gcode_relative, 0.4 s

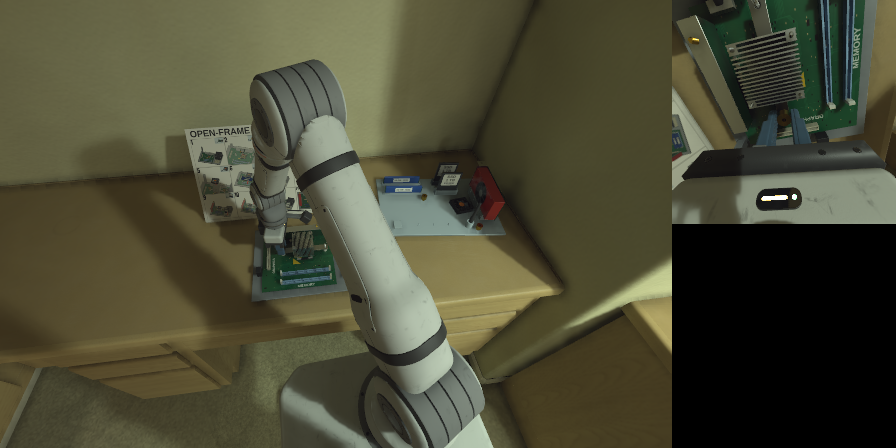R 530 199 55, -1 0 -100, -98 19 1, 19. Camera -1 136 778, 63 -12 -77, -19 -98 0

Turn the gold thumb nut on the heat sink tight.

G91 G1 X-0.9 Y0.4 Z-0.5 A0.0 B-0.3 C-18.9 S14.0
